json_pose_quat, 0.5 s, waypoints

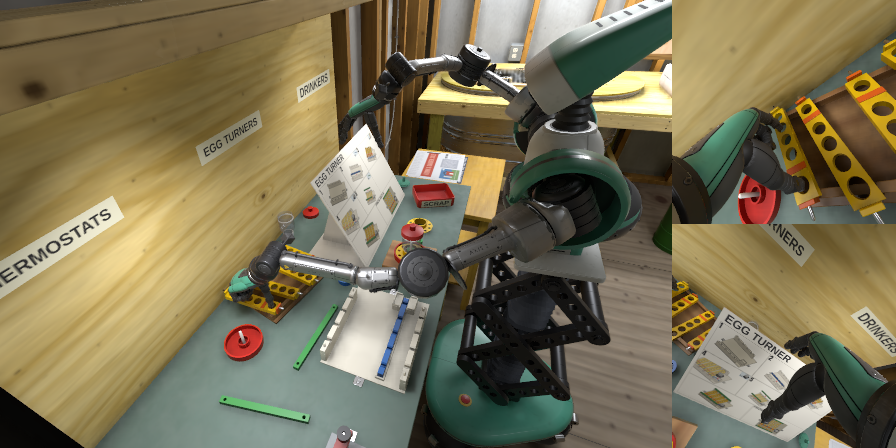R 525 8 349, 0 0 -100, 100 0 0, 96, tips 15 -12 123, 21 106 124, 4 106 125, -13 107 122, -28 104 102. L 688 416 49, 0 -1 -100, -100 -2 0, 59, tips 15 4 124, 15 -97 125, 6 -43 75, -10 -40 66, -22 -39 60. Base. Camera 192 877 754, 36 -72 -60, -91 -40 -7
{"right": {"position": [0.525, 0.008, 0.349], "rotation": [0.001, -0.707, -0.707, 0.000], "gripper": 0.096, "thumb": [0.015, -0.012, 0.123], "index": [0.021, 0.106, 0.124], "middle": [0.004, 0.106, 0.125], "ring": [-0.013, 0.107, 0.122], "little": [-0.028, 0.104, 0.102]}, "left": {"position": [0.688, 0.416, 0.049], "rotation": [0.001, 0.712, -0.702, 0.004], "gripper": 0.059, "thumb": [0.015, 0.004, 0.124], "index": [0.015, -0.097, 0.125], "middle": [0.006, -0.043, 0.075], "ring": [-0.010, -0.040, 0.066], "little": [-0.022, -0.039, 0.060]}, "base": [0.000, 0.000, 0.000]}

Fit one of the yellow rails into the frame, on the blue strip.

{"left": {"position": [0.689, 0.416, 0.040], "rotation": [0.002, 0.713, -0.701, 0.004], "gripper": 0.053, "thumb": [0.015, -0.001, 0.124], "index": [0.015, -0.093, 0.125], "middle": [0.006, -0.043, 0.074], "ring": [-0.010, -0.040, 0.068], "little": [-0.021, -0.039, 0.059]}}
